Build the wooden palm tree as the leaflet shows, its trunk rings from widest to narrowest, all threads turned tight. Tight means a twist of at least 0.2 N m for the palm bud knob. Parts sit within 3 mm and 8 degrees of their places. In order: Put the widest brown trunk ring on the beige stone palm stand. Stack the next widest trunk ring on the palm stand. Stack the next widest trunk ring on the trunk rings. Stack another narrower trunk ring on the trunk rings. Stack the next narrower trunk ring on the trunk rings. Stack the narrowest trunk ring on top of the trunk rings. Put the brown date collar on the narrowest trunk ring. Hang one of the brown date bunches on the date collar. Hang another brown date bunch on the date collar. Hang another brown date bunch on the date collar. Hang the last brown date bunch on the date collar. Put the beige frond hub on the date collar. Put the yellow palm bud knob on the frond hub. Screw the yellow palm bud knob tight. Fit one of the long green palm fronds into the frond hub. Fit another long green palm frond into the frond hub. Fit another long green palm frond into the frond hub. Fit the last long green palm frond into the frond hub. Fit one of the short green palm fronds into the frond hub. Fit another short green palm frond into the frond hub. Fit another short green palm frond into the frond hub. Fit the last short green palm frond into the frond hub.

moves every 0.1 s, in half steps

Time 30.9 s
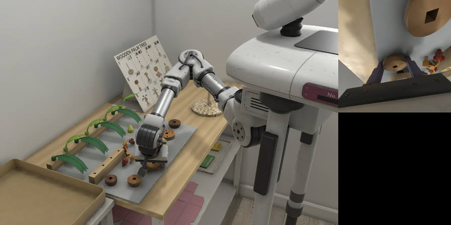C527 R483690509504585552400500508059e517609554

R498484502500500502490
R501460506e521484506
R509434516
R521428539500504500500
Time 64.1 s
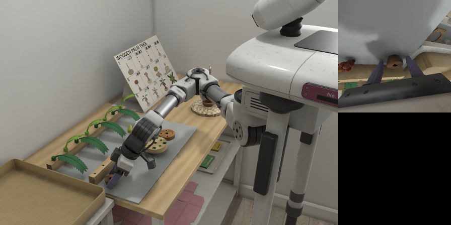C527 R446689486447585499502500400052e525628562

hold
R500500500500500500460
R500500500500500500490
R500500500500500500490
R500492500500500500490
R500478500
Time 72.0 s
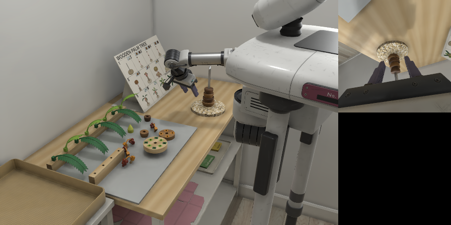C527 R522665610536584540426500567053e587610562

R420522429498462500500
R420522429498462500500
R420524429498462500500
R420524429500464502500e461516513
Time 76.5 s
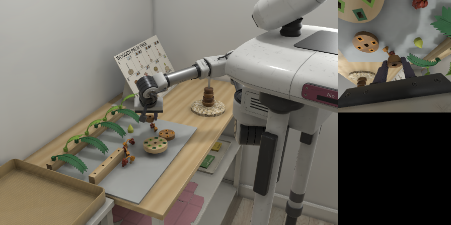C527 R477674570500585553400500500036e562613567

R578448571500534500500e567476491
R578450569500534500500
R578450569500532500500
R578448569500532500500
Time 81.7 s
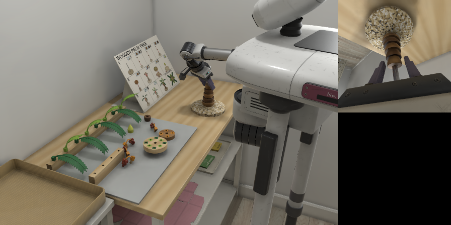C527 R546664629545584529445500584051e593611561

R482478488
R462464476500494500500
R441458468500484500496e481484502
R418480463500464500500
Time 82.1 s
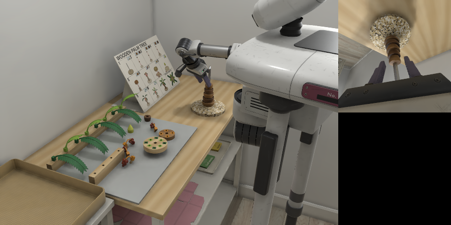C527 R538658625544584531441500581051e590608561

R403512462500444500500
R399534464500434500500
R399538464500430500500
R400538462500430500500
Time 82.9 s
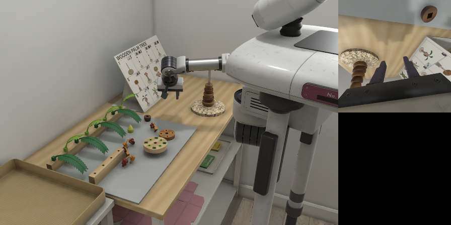C527 R500669611504585553400500506047e585615564

R398536457500432500500
R404534458500436500500
R416532461500442500500
R437524469500456502500
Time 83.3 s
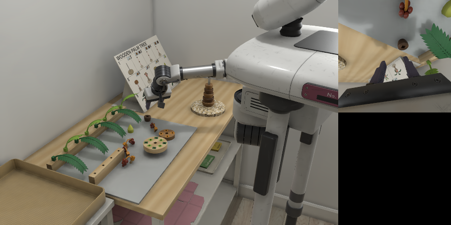C527 R477677601477585548411501455047e580620566

R461516482500472502500
R481506492500486500500
hold
hold
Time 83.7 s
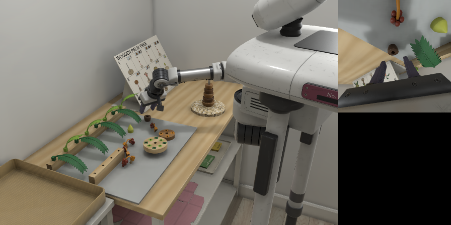C527 R472679599471585544417501444047e578621567

hold
R500508498
R500520498
R498536498
R500546498
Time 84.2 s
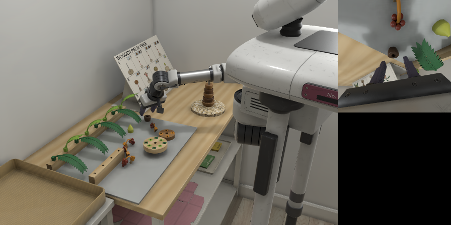C527 R472683598470585544417500444047e578623567

R500540498
R500526500
R500514500
hold
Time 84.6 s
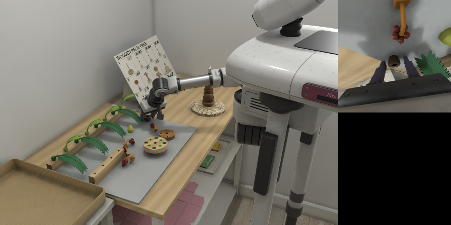C527 R472689598470585544417500444047e578626568

hold
R500498500
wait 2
R500500500500500500460
R500500500500500500460
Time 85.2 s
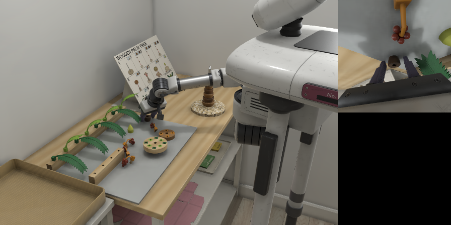C527 R472689598470585544417500444047e578626568

R500500500500500500460
R500500500500500500461
hold
hold
R500494500
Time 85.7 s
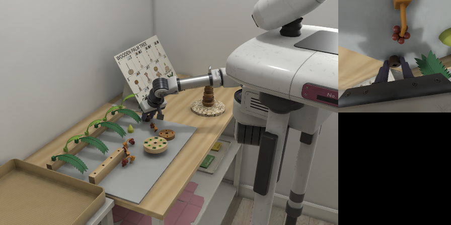C527 R472689598470585544417500444031e578626568

R500482500
R504460501e507484497
R509436504e513472494
R526422511500502500500e529462489
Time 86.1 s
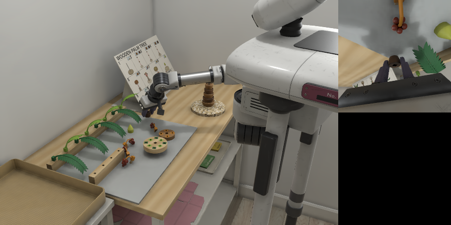C527 R473682598470585544417500444031e579623567

R549418522500504500500e548460483
R569424530500506500500
R578430536500508500500
R580434536500508500500
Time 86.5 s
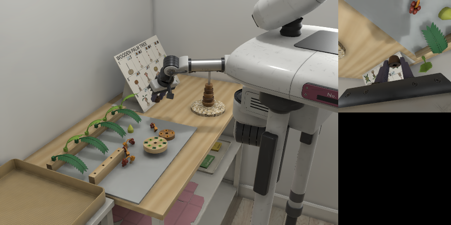C527 R485666604472585545415500447031e590615563

R580436536500508500500
R584438537500508500500
R586442538500508500500
R586442540500508500500
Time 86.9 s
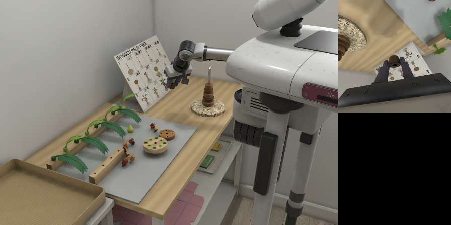C527 R502653611474585547412500452031e603610556

R584442539500508500500
R586442540500508500500
R588446538500506498500
R590448538500506498500
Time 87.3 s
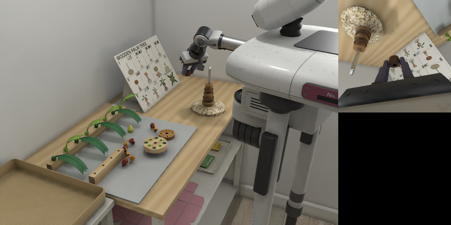C527 R520641619477585548410500457031e612607549

R590450540500508500500e531498476
R586454540500508500500
R580460536500508500500
R566468529
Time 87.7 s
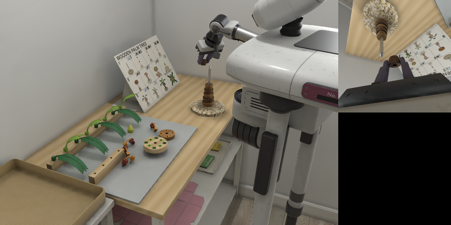C527 R538632627479585549408500461031e618606544

R547480520500504500500
R526490511
hold
hold
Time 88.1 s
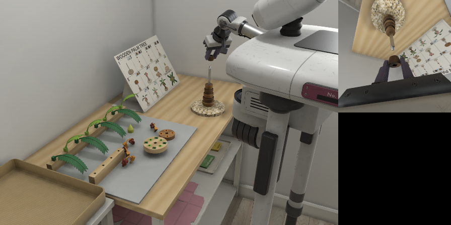C527 R545629630480585549407500463031e619606543

hold
hold
hold
R498500500
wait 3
R500510500
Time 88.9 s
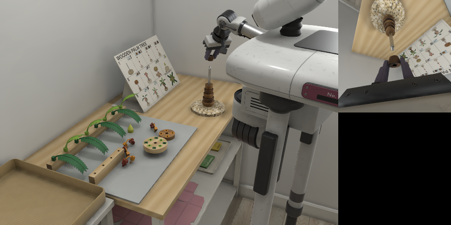C527 R545629630480585549407500463031e619606543

R498522500502502500500
R498536500
R500540500
R500538500
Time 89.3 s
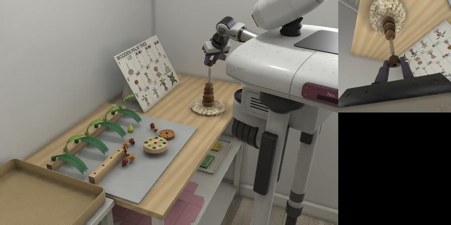C527 R544636630480584550407500464031e620609542

R502532500
R500526500
R500522500
R500514500
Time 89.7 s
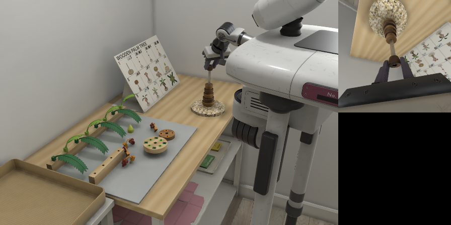C527 R544641630480584551407500464031e622611542

hold
hold
hold
R498508500
R498520500
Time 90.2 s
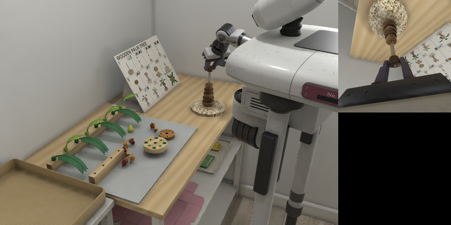C527 R544642630480584550407500464031e622612542

R498542500
R498560500
R498566500500500500500
R496560499
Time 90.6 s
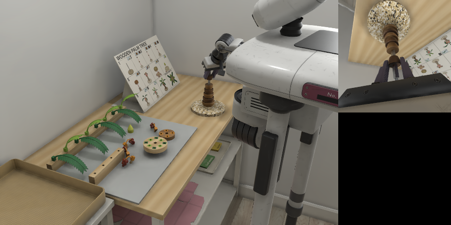C527 R544654630481584551407500464031e623617543

R496544499
R498528500500500500515
R498514500
hold
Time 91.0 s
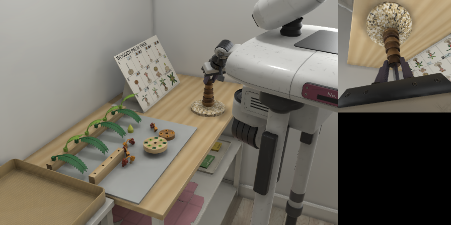C527 R544658630481584551407501464031e624619543

hold
hold
R500500500
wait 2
R504490493
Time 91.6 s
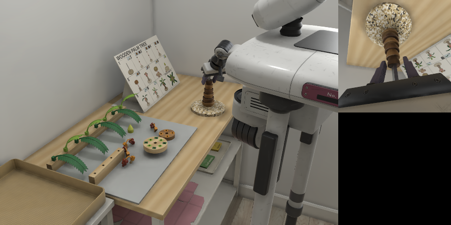C527 R544659629481584551407500464046e624620543

R508478481
R508464461
R502458441500502500538
R476482426498506500500
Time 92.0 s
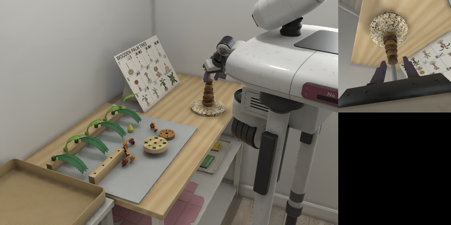C527 R544652620481584551406500465046e627616538

R451514421498508500500
R434536422498508500500
R430540423500510500500e477498524
R430540423500510500500
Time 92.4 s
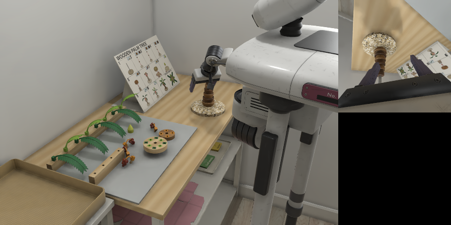C527 R531658604485584552404500472084e624613540

R432542421498510500500
R432540421498510500500
R430540423500510502500
R430540423500508502500
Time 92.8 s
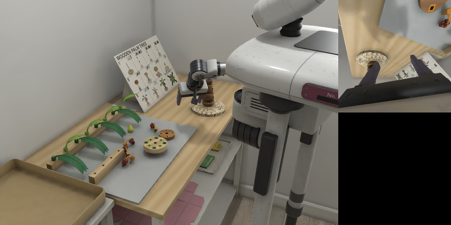C527 R519666590488584553402500478084e615612548

R430540421498508500500
R430540421498510500500e411506556
R432540423498510502500e404514552
R437538428498510502500e401514546
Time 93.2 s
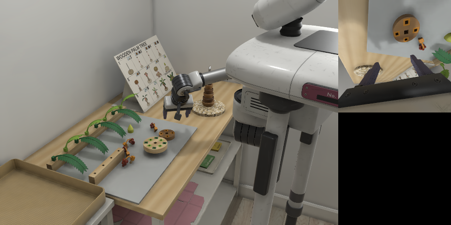C527 R503675572492585553401500485084e597613559

R443532436500508500500e405514538
R457524451500506500500e425510526
R474518468
R488506487
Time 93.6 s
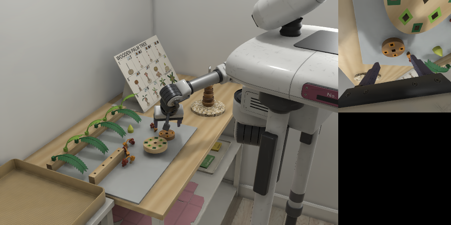C527 R495680563494585553401500489084e581615565

R497502495
hold
R500500500
R500502500
R500508500
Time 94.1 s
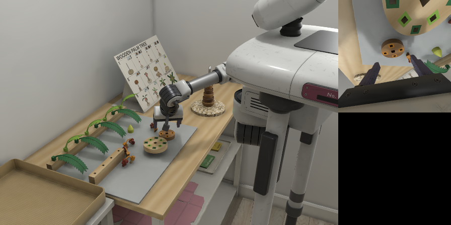C527 R495680563494585553401500489084e580615565

R498520500
R498534500
R500544500
R500540500
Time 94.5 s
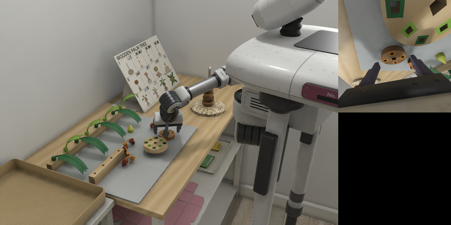C527 R495687563494585553401500489084e579618566

R500528500
R500514500
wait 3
R500500500500500500460
R500500500500500500460
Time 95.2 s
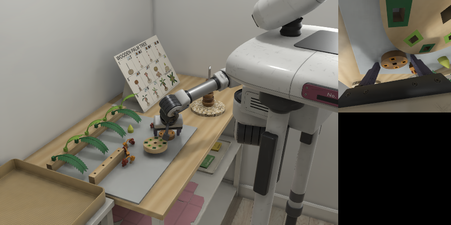C527 R495690563494585553401500489084e579619567

R500500500500500500460
hold
R500500500500500500460
R500500500500500500490
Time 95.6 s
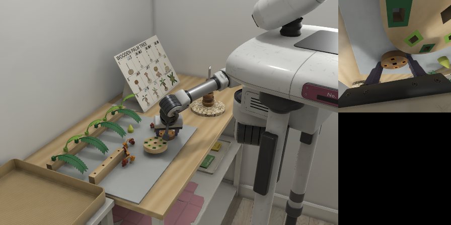C527 R495690563494585553401500489067e579619567

R500492500500500500490
R500480500500500500490
R502458502500502500500
R508432510e520472490
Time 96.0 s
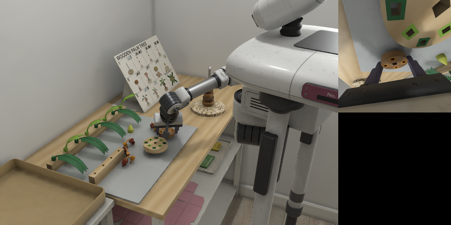C527 R495687563494585553401500489066e579617566

R519416526500504500500
R537418548500508500500
R548424565500512500500
R555428574500512500500
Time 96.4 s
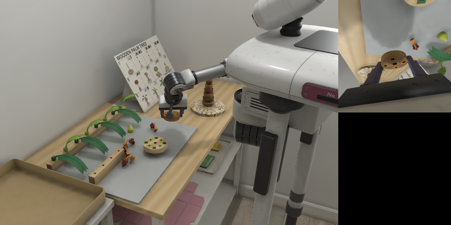C527 R501669572497585553400500494066e590610561

R557432574500512500500
R558434577500512500500e555484468
R556436576502514500500e546488473
R558438577502514498500e538488475
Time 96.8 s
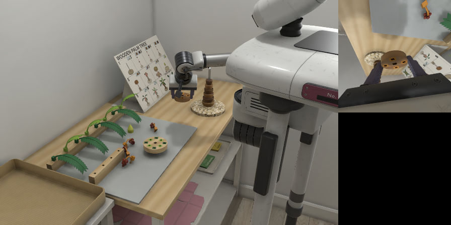C527 R513655587501585553400499503066e602606555

R558440577500512498500
R558440579500512500500
R558440579502512500500
R560442579502512500500
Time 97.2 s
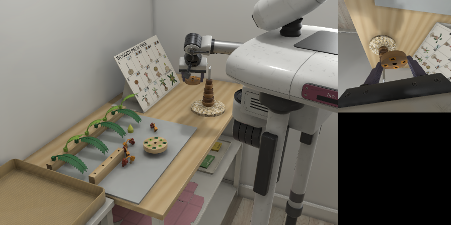C527 R525643603506585552401500512066e608603550

R560444579500512500500
R561446582500512500500
R559450581502512498500
R556456576502512498500
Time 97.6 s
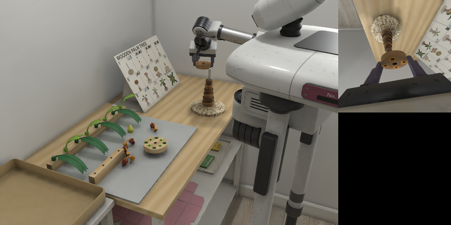C527 R538632620511585552402500520066e609600548

R545468562500510500500
R531478541500506500500
R516488522
R506494509
